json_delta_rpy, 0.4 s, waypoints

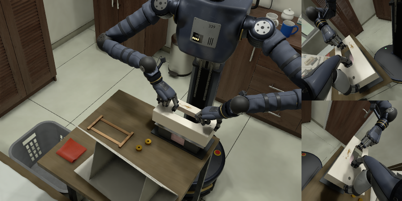R 333 -62 941, -1 0 -100, 12 99 0, 57, tips 15 10 124, 24 82 125, 6 82 125, -10 43 55, -22 41 51. L 357 150 940, -1 0 -100, 12 99 0, 56, tips 15 -11 124, 24 -83 125, 6 -82 125, -10 -42 56, -22 -41 51. Base. Camera 1347 292 1974, -67 -29 -69, -44 90 5

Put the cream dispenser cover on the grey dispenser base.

{"right": {"position": {"x": -0.6, "y": 0.1, "z": -40.0}, "rotation": {"roll": 0.0, "pitch": -0.7, "yaw": -0.3}, "grip": 0.44, "thumb": {"thumb_x": 0.8, "thumb_y": 11.0, "thumb_z": -0.6}, "index": {"index_x": -1.0, "index_y": -5.4, "index_z": 0.4}, "middle": {"middle_x": 0.0, "middle_y": -3.4, "middle_z": -0.5}, "ring": {"ring_x": -0.2, "ring_y": 0.3, "ring_z": -0.2}, "little": {"little_x": 0.5, "little_y": 0.0, "little_z": 0.0}}, "left": {"position": {"x": -0.3, "y": -1.7, "z": -40.8}, "rotation": {"roll": 0.1, "pitch": -0.3, "yaw": -0.3}, "grip": 0.43, "thumb": {"thumb_x": 1.2, "thumb_y": -11.2, "thumb_z": -0.8}, "index": {"index_x": -1.0, "index_y": 5.3, "index_z": -0.7}, "middle": {"middle_x": -0.2, "middle_y": 4.7, "middle_z": -0.9}, "ring": {"ring_x": -0.2, "ring_y": 0.7, "ring_z": 0.1}, "little": {"little_x": 0.7, "little_y": 0.8, "little_z": 0.7}}}
